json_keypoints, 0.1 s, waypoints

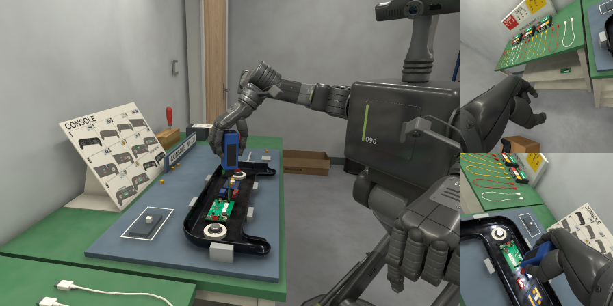R 462 -175 190, -1 0 -100, 100 -8 -1, 35, tips 19 21 124, 20 72 126, 4 71 125, -13 70 120, -28 68 109. L 422 312 167, 0 0 -100, -100 0 0, 24, tips 15 -20 125, 15 -74 126, 6 -44 74, -10 -40 66, -21 -39 59. Base. Camera 755 470 428, -39 -86 -32, -91 41 1
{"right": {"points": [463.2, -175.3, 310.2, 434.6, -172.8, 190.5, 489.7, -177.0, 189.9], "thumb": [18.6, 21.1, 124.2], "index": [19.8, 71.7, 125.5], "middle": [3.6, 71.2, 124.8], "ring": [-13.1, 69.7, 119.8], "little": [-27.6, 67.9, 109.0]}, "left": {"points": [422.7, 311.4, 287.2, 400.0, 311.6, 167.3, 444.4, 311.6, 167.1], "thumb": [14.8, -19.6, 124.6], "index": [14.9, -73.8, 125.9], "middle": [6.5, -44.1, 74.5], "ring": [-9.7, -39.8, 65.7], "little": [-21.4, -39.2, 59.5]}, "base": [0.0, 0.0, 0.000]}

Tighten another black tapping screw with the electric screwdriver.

{"right": {"points": [464.1, -175.3, 302.8, 440.5, -173.9, 183.4, 481.0, -176.8, 182.3], "thumb": [17.8, 60.2, 109.2], "index": [19.9, 49.4, 119.0], "middle": [4.2, 61.8, 122.5], "ring": [-12.5, 63.1, 117.7], "little": [-27.5, 67.8, 109.0]}, "left": {"points": [422.7, 311.7, 287.1, 400.4, 311.3, 167.1, 444.9, 311.3, 167.1], "thumb": [14.9, -19.1, 124.6], "index": [14.8, -73.9, 125.9], "middle": [6.4, -44.0, 74.5], "ring": [-9.8, -40.0, 65.1], "little": [-21.6, -39.2, 59.6]}, "base": [0.6, 0.4, -0.001]}
